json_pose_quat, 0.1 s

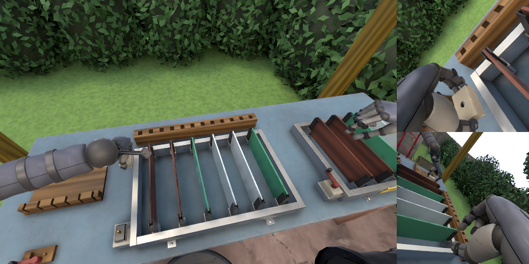R 385 -499 277, 18 47 -87, 32 81 50, 10, tips 15 29 125, 15 65 125, 6 43 74, -10 41 66, -21 39 60. L 499 207 109, 1 18 -98, -100 4 -1, 48, tips 15 -14 124, 23 -77 125, 6 -77 125, -10 -42 56, -22 -41 51. Base. Camera 127 -10 660, 64 -9 -76, -13 -99 0
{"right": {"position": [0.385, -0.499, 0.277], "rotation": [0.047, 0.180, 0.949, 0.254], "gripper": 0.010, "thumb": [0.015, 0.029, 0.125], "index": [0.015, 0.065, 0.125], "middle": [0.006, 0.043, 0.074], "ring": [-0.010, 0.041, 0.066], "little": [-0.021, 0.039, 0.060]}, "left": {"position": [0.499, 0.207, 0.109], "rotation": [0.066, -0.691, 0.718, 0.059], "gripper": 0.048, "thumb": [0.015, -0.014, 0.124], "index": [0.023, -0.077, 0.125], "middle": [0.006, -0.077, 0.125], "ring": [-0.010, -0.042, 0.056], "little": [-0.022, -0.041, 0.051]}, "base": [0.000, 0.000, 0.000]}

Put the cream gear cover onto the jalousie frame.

{"right": {"position": [0.385, -0.499, 0.276], "thumb": [0.015, 0.029, 0.124], "index": [0.015, 0.064, 0.125]}, "left": {"position": [0.452, 0.187, 0.120], "rotation": [0.064, -0.681, 0.727, 0.062], "gripper": 0.034, "thumb": [0.016, -0.032, 0.122], "index": [0.023, -0.068, 0.124], "middle": [0.006, -0.067, 0.123], "ring": [-0.011, -0.042, 0.056], "little": [-0.021, -0.041, 0.052]}}
